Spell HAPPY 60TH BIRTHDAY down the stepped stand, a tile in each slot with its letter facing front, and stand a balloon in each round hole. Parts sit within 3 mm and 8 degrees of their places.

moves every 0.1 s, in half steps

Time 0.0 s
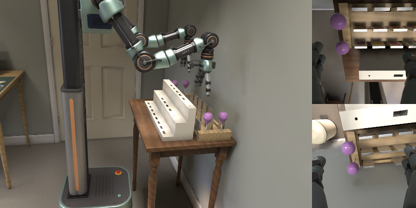C522 R564594541500600500483500599126t500425646i512574647m488574647e489562530 L555594651500600500517500401126t500575645i512426647m488426647e478555644

R498498500t500501500i500499500m500499500 L496498500t500499500i500501500m500501500
R486498503506500495500t500509500i500491500m500491500 L486500503495500494500t500491500i500509500m500509500
R467500507513498491500t500512500i500488500m500488500 L466502505488502485500t500488500i500512500m500512500
R447502511521498486500t500511500i500489500m500489500 L449502509484502480500t500489500i500511500m500511500
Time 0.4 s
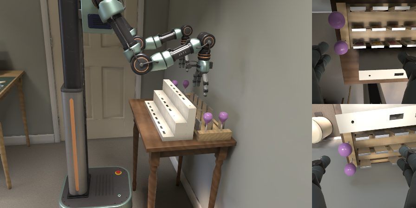C522 R560595542504600506483494598111t500435646i512563647m488563647e485565528 L551595652507600495516494401112t500565646i512436647m488436647e473559645

R437502514524498483500t500508499i500491499m500491499 L441502510481502476500t500492500i500509500m500509500
R433504517526496483500t500506500i500496500m500496500 L439504510481504476500t500494500i500504500m500504500
R436504519528496483500t500501500i500501500m500501500 L439506510481504476500t500499500i500499500m500499500
R436504519525498485500t500504502i500494501m500494501 L439504510484502480500t500497501i500506500m500506500
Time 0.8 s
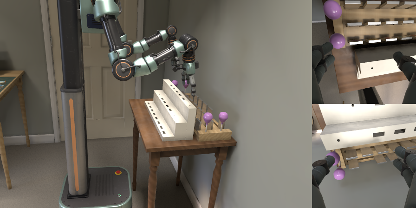C522 R546596546517595526479478595101t500441646i512559647m488559647e468570515 L539595654525595481511478403101t500559646i512441647m488441647e455570651

R430506521517498490500t500499500i500498500m500498500 L433506511488502485500t500501500i500502500m500502500
R424506524510498495500t500505500i500495500m500495500 L427506511493502493500t500495500i500505500m500505500
R420506526t500517499i500488500m500488500 L419508512t500482500i500512501m500512501
R428504523t500503500i500498500m500498500 L427506511t500498500i500502500m500502500
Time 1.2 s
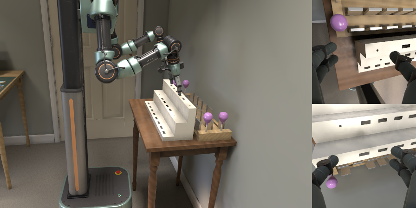C522 R530597552520593531477473594081t500451646i512549647m488549647e450572509 L523597656529593477509473404082t500549647i512450647m488450647e436575659

R442504518500500500500t500495499i500505499m500505499 L441504508t500505499i500496499m500496499
R465502510 L462504506
R486500503
Ri500502500m500502500 Li500498500m500498500
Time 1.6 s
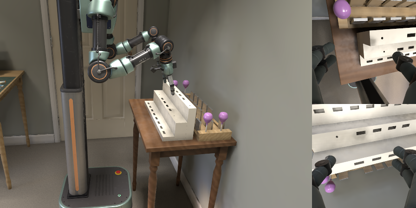C522 R524597554520593531477473594096t500443646i512556646m488556646e442573511 L516598657529593477509473404096t500557646i512444646m488444646e427576663

hold
hold
hold
L494496501
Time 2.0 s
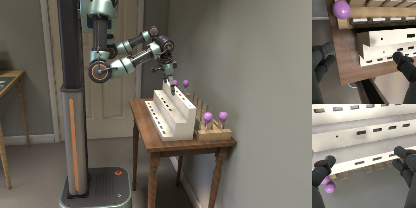C522 R524598553520593531477473594097t500443645i512557647m488557647e443573511 L517598657529593477509473404097t500558646i512443647m488443647e427576663

R494496501 L494496501
L494498501
hold
L498498500
hold
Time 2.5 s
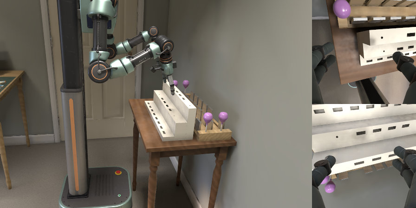C522 R523597554520593531477473594097t500443645i512557647m488557647e442573511 L516597657529593477509473404097t500558646i512443647m488443647e427576663

hold
B501492503
B503477507
B504462512
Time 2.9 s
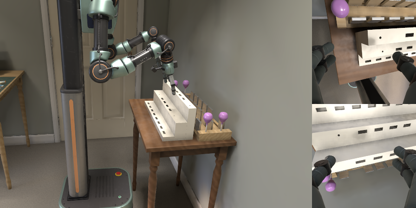C522 R524597552520593531476474594097t500443645i512557647m488557647e444573507 L516598655529593476509473404097t500558646i512443647m488443647e427576659

B505453515
B506450516
R497500494 B506456513
B504469510
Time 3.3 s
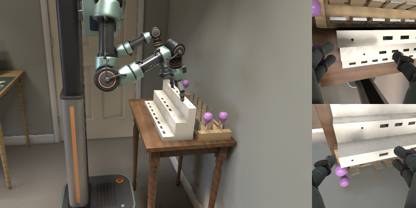C522 R533598534518593533472473592097t500443645i512557647m488557647e454573489 L520597637530593479514474404097t500558646i512443647m488443647e430576640

B501487505
hold
hold
hold
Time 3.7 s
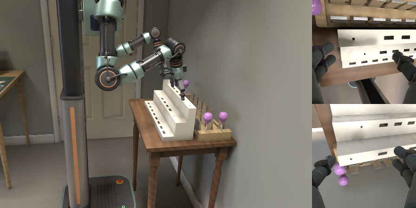C522 R533597535518593532471473592097t500443645i512557647m488557647e455573487 L519598637530593478515473405097t500558646i512443647m488443647e430576638

hold
hold
hold
R498498500
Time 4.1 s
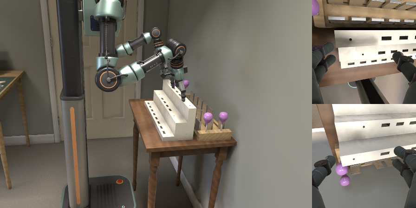C522 R534598533518593533471473592097t500443645i512557647m488557647e455573486 L520597636530593479515474405097t500558646i512443647m488443647e431576637

hold
hold
R496522496502500498500 L486522503498500498500
R497550488506498497500 L474546503495502494500
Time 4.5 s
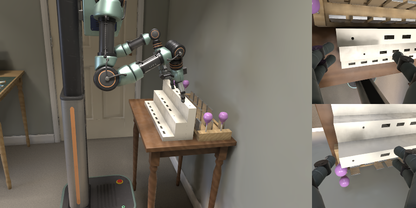C522 R534599534518593533471473592097t500443645i512557647m488557647e454573485 L519599637531593478514473405097t500558646i512443647m488443647e429576638

R494576482510498497500 L458572506495502492500
R492592483512498495500 L451586509493504491500
R497598488512498495500 L459596510491504491500
R506596495510498495500 L475598509493502491500
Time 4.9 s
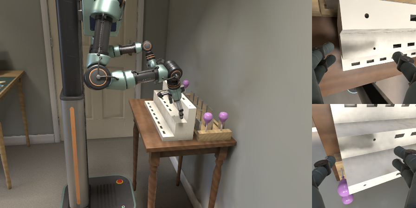C522 R533621530520589541468466589097t500443645i512557647m488557647e447570480 L510620638536589472510466406097t500558646i512443647m488443647e412573644

R513582505506498495500 L496586502495502494500
R511560513 L511564493
R506532519 L515534484500500498500
R496510522 L508512475
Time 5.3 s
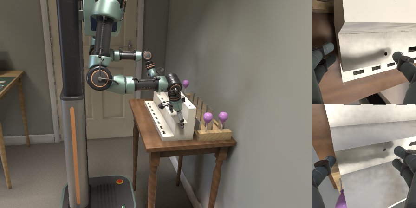C522 R535632534521588543467465588097t500443645i512557647m488557647e447573486 L512632636538588470508464407097t500558646i512443647m488443647e412574640

R490498525 L503500472
R489496529 L503496470
R489498533 L505496469
R489498533t500511502 L505498467i500507501m500507501
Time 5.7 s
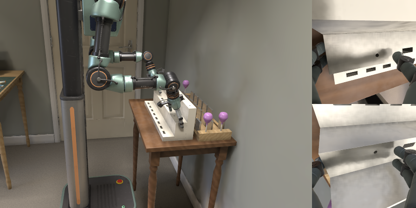C522 R534632538522588541467467588113t500426641i512557647m488557647e445574493 L513632631538588472509466406109t500558646i512431644m488432644e413575633

R491498529t500518504 L505498471i500513503m500513503
R492500525t500525506 L503500474i500519504m500519504
R490500519t500531507 L500498478i500524505m500523505
R487500515508500503500t500537507 L496498478i500528505m500528505
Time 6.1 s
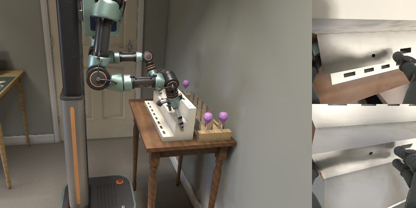C522 R533632540523589540467468589119t500421640i512557647m488557647e444575497 L513632630538589473509468406114t500558645i512426642m488427642e413575629

R481500514t500541507 L490500479i500532505m500531505
R471498511t500546506 L479498476i500535505m500535505
R461498510t500549505 L471498473i500538505m500538505
R455498511t500553504 L465498471i500541504m500540504
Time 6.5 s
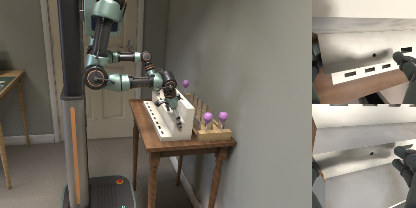C522 R530632539522589540467469589117t500423640i512557647m488557647e441574495 L510632629538589474508469405113t500558645i512428643m488428643e410574628

R457498512t500553503 L465498471i500544504m500543504
R459498514t500552503 L469496471i500546503m500545503
R463498516 L475496470i500548502m500547502
R468498517t500551503 L481498470i500549501m500548501
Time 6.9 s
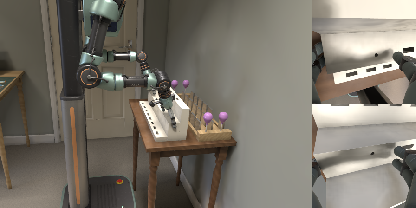C522 R524632537523589539467469589116t500424641i512557647m488557647e435572493 L503632629537589474508469405109t500558645i512432644m488432644e404573628

R474498519 L487496469i500550500m500549500
R478498520 L491496469i500551499m500550499
Rt500552503 L495496470i500552498m500551498
Li500552498m500551498
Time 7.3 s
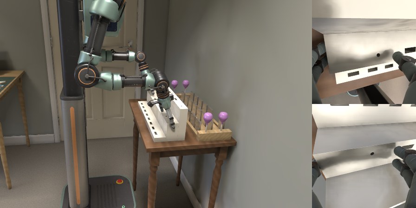C522 R523632536523589539467470589116t500423641i512557647m488557647e433571492 L501633629537589475509470405105t500558646i512436645m488436645e402572628

hold
Lm500550497
hold
Rt500553503
Lm500549497
hold
hold
hold
Rt500553502
hold
hold
hold
Rt500554502
hold
hold
hold
hold
hold
hold
Rt500554501
hold
hold
Rt500554501
hold
hold
hold
Rt500554501
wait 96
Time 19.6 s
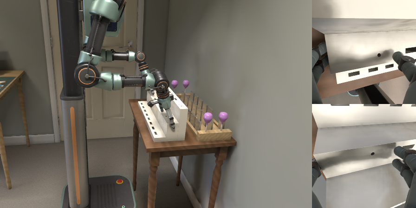C522 R523632536523589539467470589115t500424641i512557647m488557647e433571492 L501633629537589475509470405104t500558646i512436645m488437645e401572628

R494496503t500536505i500496500m500496500 L501494486t500499500i500526503m500526503
R502496480t500522505i500488500m500488500 L498494504t500491500i500510502m500510502
R506494463t500515504i500488500m500488500 L494492523i500503501m500503501
R507490455t500508502i500488500m500488500 L490490537i500499500m500499500
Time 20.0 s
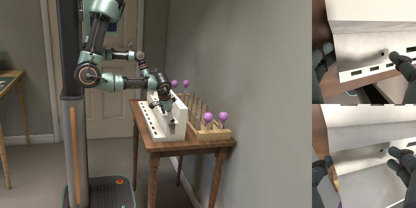C522 R524631530521588543467465588088t500441645i512546647m488546647e436570483 L501632633538588471509466406090t500550646i512442647m488443647e401571635

R509482451t500501501i500488500m500488500 L489480547t500497500
R511474451t500498500i500488500m500488500 L489470549t500497500
R510466445504498500500t500499500i500488500m500488500 L487462554496502498500t500496500
R512464438508496499500i500488500m500488500 L488458558494502497500t500495500
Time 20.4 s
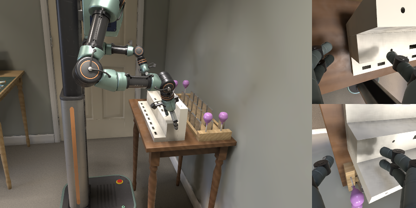C522 R526626519521587545467463587076t500439645i512532647m488532647e441562465 L498625644538587469507463407089t500546646i512440647m488440647e398565653

R516462436510496499500i500488500m500488500 L492460563493502495500t500496500
R522464437510496499500t500512500i500498499m500498499 L501466566493502495500t500497500
R535476448510496499500t500524500i500493498m500493498 L515482565493502495500
R552488457510498499500t500513500i500495500m500495500 L531496565493502495500
